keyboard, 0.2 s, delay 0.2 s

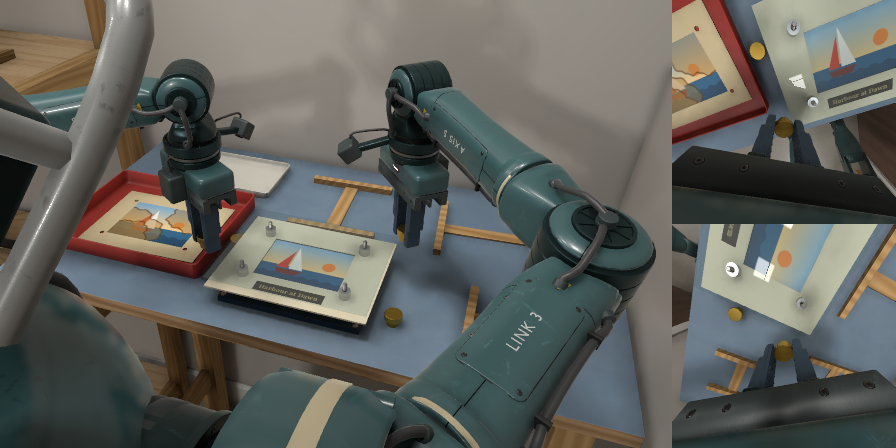R 107 456 642, 1 100 0, -34 1 94, 24. L -169 456 622, 0 100 -1, 64 -1 -77, 24. Base. Camera 546, 1 57 82, 100 -2 0

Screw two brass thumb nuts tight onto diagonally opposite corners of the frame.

R> a12 r1 w6 q15 x3 L> d13 r1 s4 q23 x3
